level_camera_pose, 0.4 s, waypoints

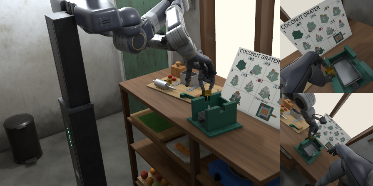R 174 562 1305, -1 100 0, 76 0 65, 96, tips 15 -12 123, 21 106 124, 4 106 125, -13 107 122, -28 104 102. L 247 711 1528, -7 95 -31, -92 -18 -34, 10, tips 15 -29 124, 15 -63 125, 7 -45 63, -10 -42 56, -22 -41 51. Base. Camera 870, -4 42 91, 99 10 0
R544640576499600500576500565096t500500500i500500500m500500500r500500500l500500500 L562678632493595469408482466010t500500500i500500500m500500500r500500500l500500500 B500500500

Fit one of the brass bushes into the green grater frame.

L561679630500600491408497462000t502484495i503516494m500500501
